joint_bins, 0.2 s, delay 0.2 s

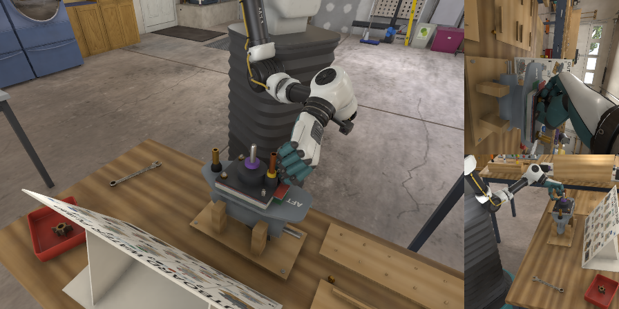R joints 14 -4 86 -55 -78 8, 462 -355 196, -29 -66 -70, 92 -39 -1, 4, tips 17 32 106, 18 60 107, 6 43 70, -10 40 62, -22 40 56. Torso joints 450. Base. Camera 781 -631 562, -70 38 -61, 47 88 1

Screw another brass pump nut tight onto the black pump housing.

108 153 157 197 149 73 19 128 128 128 128 129 128 128 128 128 128 128 128 128 128 128 128 128 128 128
